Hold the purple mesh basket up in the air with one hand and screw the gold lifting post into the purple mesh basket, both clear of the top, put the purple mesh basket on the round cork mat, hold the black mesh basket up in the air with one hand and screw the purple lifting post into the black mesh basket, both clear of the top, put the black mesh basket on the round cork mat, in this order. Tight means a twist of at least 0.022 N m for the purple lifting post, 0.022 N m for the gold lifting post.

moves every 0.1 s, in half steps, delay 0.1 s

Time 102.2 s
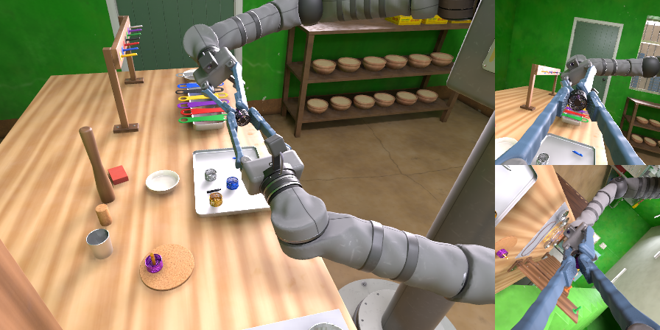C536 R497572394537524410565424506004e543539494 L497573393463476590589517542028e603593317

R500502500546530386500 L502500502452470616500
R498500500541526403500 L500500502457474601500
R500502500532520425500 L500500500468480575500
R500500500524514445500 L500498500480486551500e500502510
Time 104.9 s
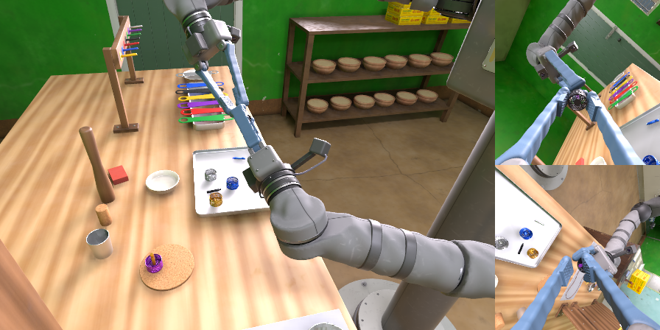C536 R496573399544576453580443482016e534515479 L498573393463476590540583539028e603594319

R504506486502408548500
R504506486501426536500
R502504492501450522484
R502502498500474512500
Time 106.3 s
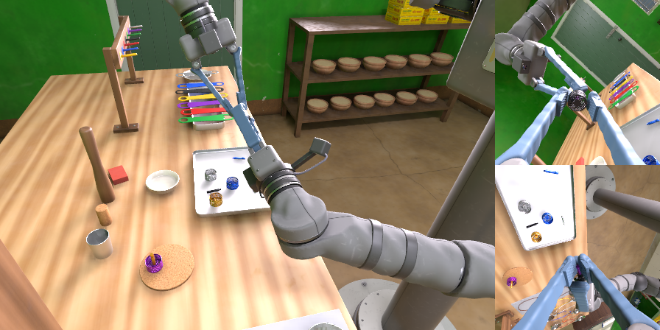C536 R497574397540588476590466528004e532508468 L497572393463476590540583539043e604594319

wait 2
R498500502
R498498504500498500500
R492502500490486508500 L502502496
R482512491473468523500 L504502494
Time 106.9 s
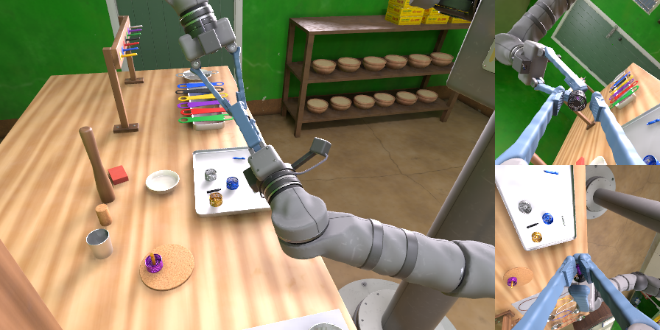C536 R496574397540588476590467529004e532508469 L497572393463476590540583539043e604594319

R473528469457446539500 L506504488
R464542443446430554500 L507504484500502500500
R461552419444422566500 L513504478502502494500
R457556407446420574500 L523502471506504486500
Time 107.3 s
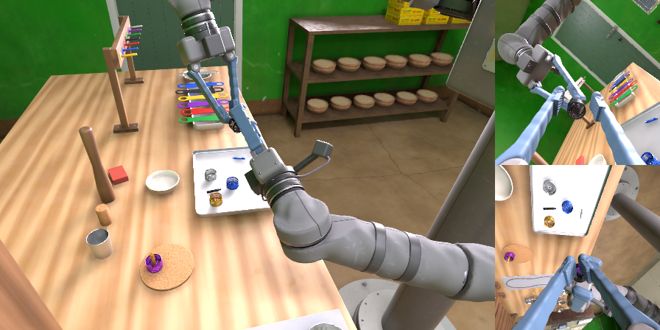C536 R491579390528589465577501564004e532515472 L499573390463476590540583539043e605595317

R457556403451420580500 L535500467511508476500
R457554403457420583500 L543498465515510468500
R457554403463422589500 L547496466517510463500
R457552403469424593500 L549496468517510463500
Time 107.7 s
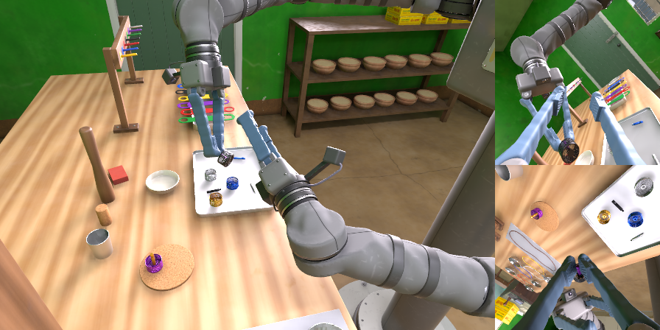C536 R483589373507585449524549584004e531526471 L505573384463476590555572542043e612598311

R457548403475426597500 L549494470515510464500
R457544403481428601500 L551494472515512464500
R459544405487432604500 L549494474515510468500
R459544407493438606500 L541496479513508472500
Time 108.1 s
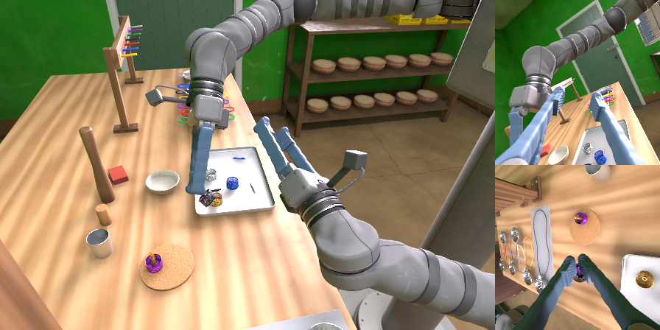C536 R475598356486575436453552571004e531537465 L514572379463477590572553544043e621600305

R465548417497446602500 L533496483511508478500
R472554437501456590500 L526496487509506482500
R483552461502470566500e507540472 L520498491506504488500
R491542480503484538500 L514500494504502492500
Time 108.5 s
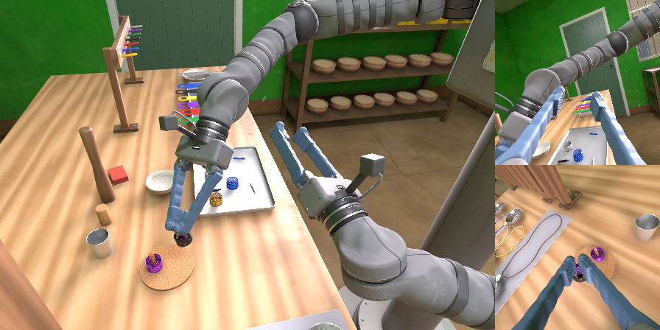C536 R469607342468561427413511548004e533547458 L520571376463476590581539544043e625601302

R496528494 L508498496504502494500
R500516500 L506500498
R500508502 L504500498502502498500
R498504500500500500500
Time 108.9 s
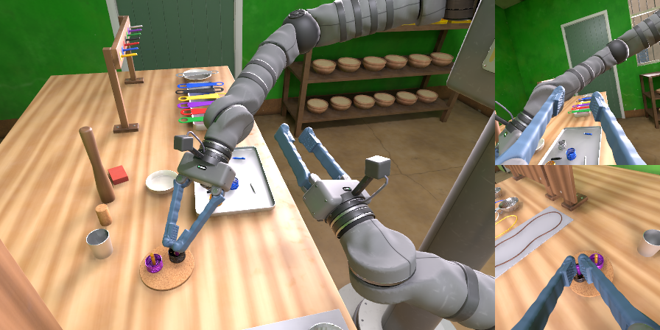C536 R469612341465558427410500544004e533549457 L521571375463476590583535544043e627602301

R498502500
hold
hold
R500502500
R500506500
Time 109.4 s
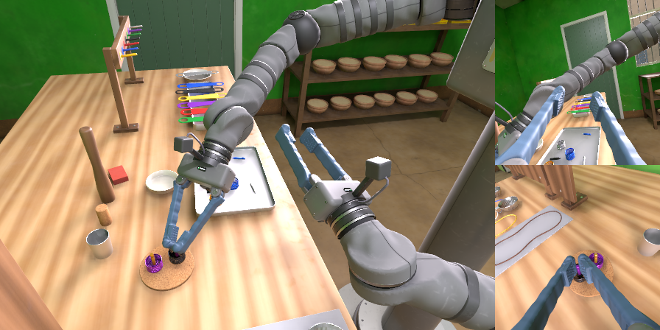C536 R468612341465558427410500544004e533549456 L522571375463475590583535544043e627602301

R502512500
R502516500
R500516500
R500514500
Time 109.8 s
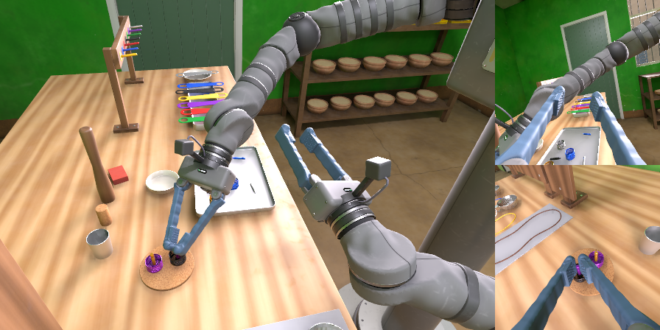C536 R469615341465558427410500544004e533550456 L522571375463475590583535544043e627602301

R500510500
R500506500500500500516
hold
hold
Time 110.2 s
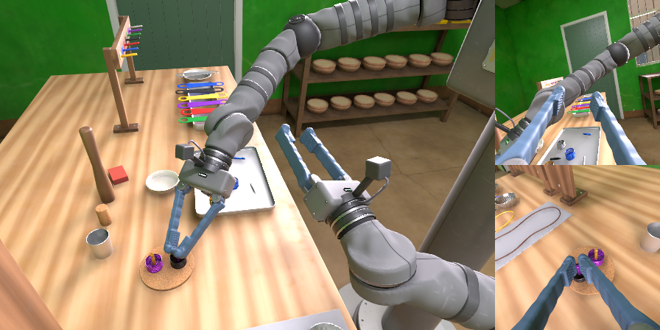C536 R469616341465558426410500544004e534551456 L522571375463475590583535544043e627602301

hold
hold
hold
hold
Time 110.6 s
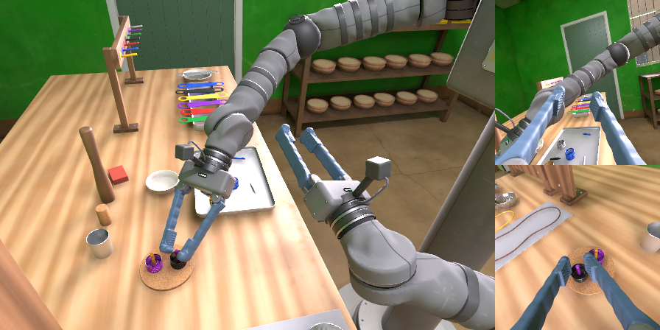C536 R468616341465558427410501544022e534551456 L522571375463475590583535544043e627602301

hold
R502496500
R502490504500500500528
R504474512
R511456524
R517430539
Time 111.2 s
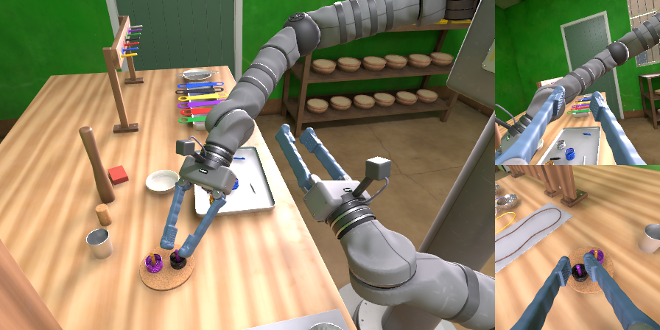C536 R469612343464558427410500544022e533549459 L522571375463475590583535544043e627602301

R526412551
R526412551
R521426543
R515452528
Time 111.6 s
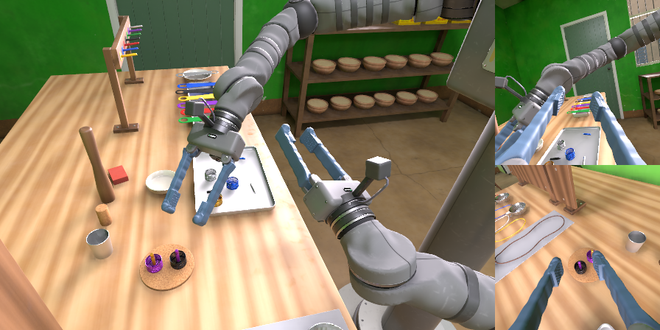C536 R474597352464558427410500544050e534541472 L522571375463475590583535544043e626602301

R509472516
hold
R502496502
hold
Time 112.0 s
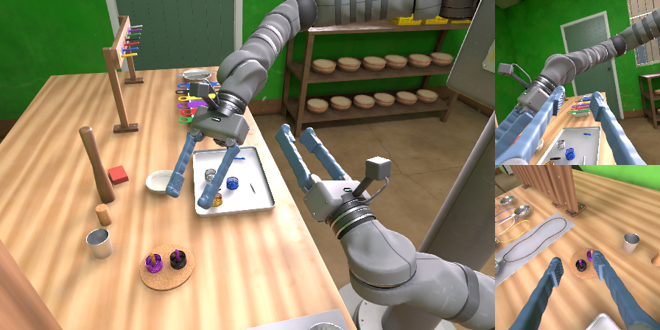C536 R475594354464558427410500544050e534539475 L522571375463475590583535544043e627602301

hold
hold
hold
hold
